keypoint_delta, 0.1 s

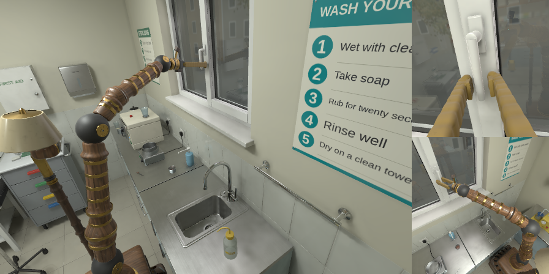R -48 213 1457, 68 17 71, 72 0 -69, 30. Camera 1083, -4 47 88, 100 8 0

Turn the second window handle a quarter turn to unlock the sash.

R500500500522500480479500520
